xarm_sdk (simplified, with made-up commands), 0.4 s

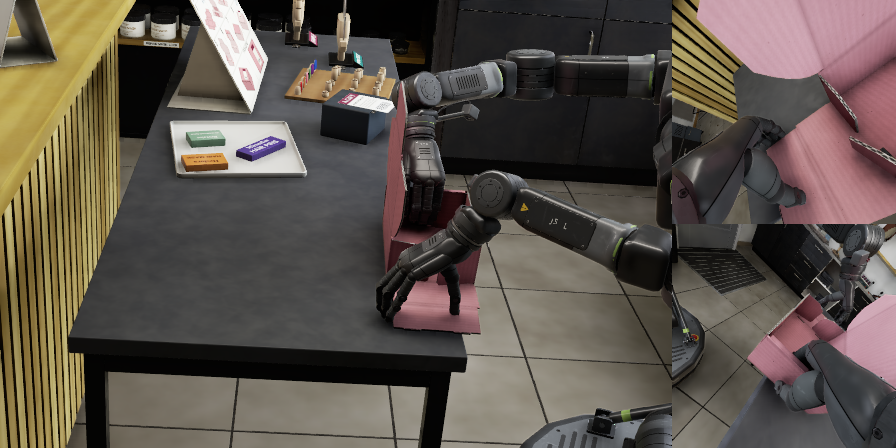R 484 154 821, 0 1 -100, -48 88 1, 2, tips 17 44 121, 19 62 125, 3 60 124, -12 59 120, -27 58 109. L 404 474 817, -7 -2 -100, -94 -32 7, 88, tips 15 3 124, 21 -97 125, 4 -102 124, -13 -97 122, -27 -96 106. Base. Camera 120 1846 1614, 27 -86 -43, -94 -33 7
right.set_servo_cartesian([484.2, 153.5, 821.2, 179.6, 0.3, -151.4])
right.set_gripper_position(20)
right.move_thumb(17.4, 43.9, 121.2)
right.move_index(19.0, 62.1, 124.9)
right.move_middle(3.2, 60.1, 124.1)
right.move_ring(-12.0, 58.7, 120.1)
right.move_little(-27.4, 58.5, 108.7)
left.set_servo_cartesian([403.9, 473.7, 817.4, 176.0, 0.1, -71.0])
left.set_gripper_position(778)
left.move_thumb(15.2, 3.2, 124.3)
left.move_index(21.0, -97.3, 125.4)
left.move_middle(4.3, -102.0, 124.4)
left.move_ring(-12.7, -97.1, 121.7)
left.move_little(-27.4, -96.1, 106.5)
base.move(0.0, 0.0, 0.0)

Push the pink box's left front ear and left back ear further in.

right.set_servo_cartesian([482.6, 152.3, 813.6, 180.1, 0.0, -151.2])
right.set_gripper_position(0)
right.move_thumb(20.0, 73.8, 103.6)
right.move_index(19.8, 39.8, 115.8)
right.move_middle(4.1, 51.1, 120.2)
right.move_ring(-11.7, 58.6, 120.2)
right.move_little(-27.1, 58.6, 108.2)
left.set_servo_cartesian([386.8, 468.8, 812.9, 174.7, -0.3, -68.7])
left.set_gripper_position(734)
left.move_thumb(15.3, 3.1, 124.3)
left.move_index(21.0, -96.7, 125.5)
left.move_middle(3.7, -92.2, 125.4)
left.move_ring(-12.7, -96.7, 121.7)
left.move_little(-27.7, -97.9, 106.2)
